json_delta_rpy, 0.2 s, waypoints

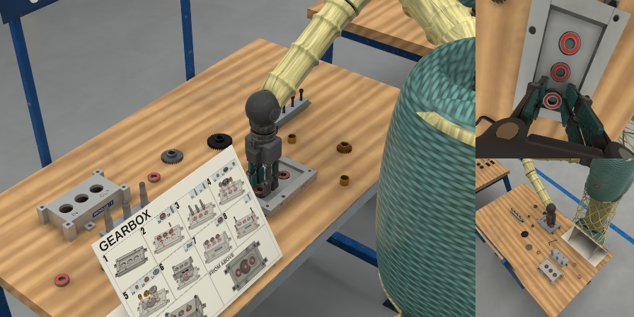R 586 -206 45, 0 0 -100, -99 15 0, 33. Base. Camera -146 1079 1242, 43 -68 -60, -85 -52 -2

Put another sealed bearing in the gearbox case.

{"arm": {"position": {"x": -0.2, "y": 0.0, "z": -9.1}, "rotation": {"roll": 0.1, "pitch": -0.1, "yaw": -0.1}, "grip": 0.21}, "base": {"forward": 0.1, "left": 0.0, "turn_left": 0.0}}
